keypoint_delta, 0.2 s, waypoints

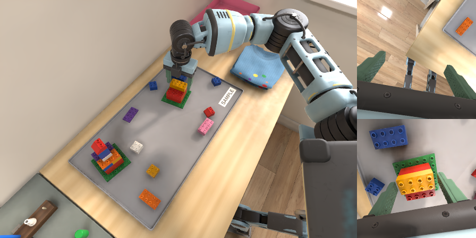R 26 579 504, 0 100 0, 92 0 -40, 74. L -25 407 -103, 0 100 0, 24 0 97, 110. Base. Camera 1431, 4 86 51, 100 -4 0

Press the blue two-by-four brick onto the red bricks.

R501474508494500504502501498 L500500500 B500500500
